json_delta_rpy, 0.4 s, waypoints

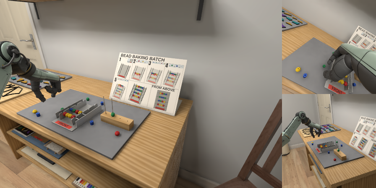R 545 170 886, 3 16 -99, 99 -17 0, 16, tips 19 32 149, 20 81 150, 8 52 89, -13 49 79. Base. Camera 90 -430 1208, 85 27 -45, 30 -95 1

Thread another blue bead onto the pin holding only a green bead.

{"arm": {"position": {"x": -22.2, "y": 63.6, "z": -58.3}, "rotation": {"roll": 0.8, "pitch": 0.0, "yaw": -0.1}, "grip": 0.13, "thumb": {"thumb_x": 0.1, "thumb_y": -0.2, "thumb_z": 0.0}, "index": {"index_x": -0.4, "index_y": -0.8, "index_z": -0.1}, "middle": {"middle_x": 0.0, "middle_y": 0.1, "middle_z": 0.2}, "ring": {"ring_x": 0.0, "ring_y": 0.0, "ring_z": 0.1}}, "base": {"forward": -0.1, "left": 0.0, "turn_left": 0.0}}
